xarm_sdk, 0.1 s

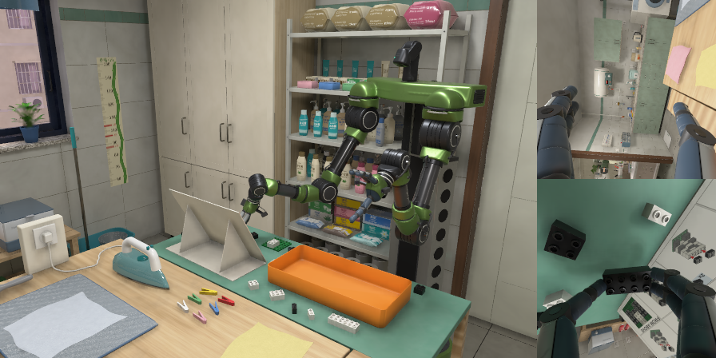R 674 -315 61, 47 -7 -88, 63 72 28, 57, tips 0 -35 145, 12 39 146, -12 39 146. L 603 356 407, 97 25 0, 0 0 -100, 126, tips 0 75 145, 12 -74 147, -12 -74 147. Base. Camera 1443 1316 840, -47 -83 -29, -87 49 0
right.set_servo_cartesian([674.5, -314.9, 60.8, 162.1, 22.5, 131.9])
right.set_gripper_position(384)
right.move_thumb(0.0, -35.4, 144.6)
right.move_index(11.5, 38.6, 146.3)
right.move_middle(-11.5, 38.7, 146.3)
left.set_servo_cartesian([602.9, 356.3, 407.1, -90.0, -0.3, -75.5])
left.set_gripper_position(850)
left.move_thumb(0.0, 75.2, 145.4)
left.move_index(11.5, -74.0, 146.6)
left.move_middle(-11.5, -74.0, 146.6)
base.move(0.0, 0.0, 0.0)

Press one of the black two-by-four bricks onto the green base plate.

right.set_servo_cartesian([663.3, -290.7, 63.0, 143.9, 14.9, 103.0])
right.set_gripper_position(286)
right.move_thumb(0.0, -1.8, 133.1)
right.move_index(11.5, 9.6, 139.3)
right.move_middle(-11.5, 10.2, 139.9)
left.set_servo_cartesian([603.4, 356.3, 406.8, -90.0, -0.3, -75.5])
left.move_index(11.5, -74.1, 146.5)
left.move_middle(-11.5, -74.1, 146.5)
